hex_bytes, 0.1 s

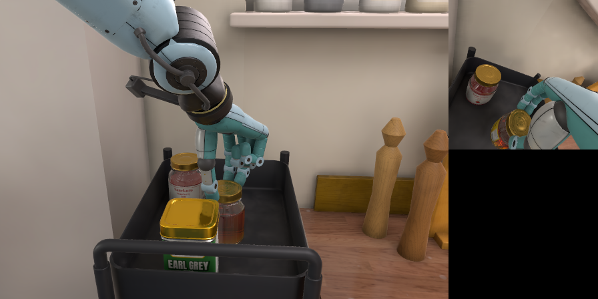R 0 280 526, 1 100 -1, 50 0 86, 50, tips 18 22 148, 29 90 149, 7 91 149, -11 49 70, -25 48 62. Camera 1069, 0 38 92, 100 0 0

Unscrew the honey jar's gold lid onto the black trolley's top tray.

7FE803823800800800AF48008008008008008008008008007FA8067F3800800800
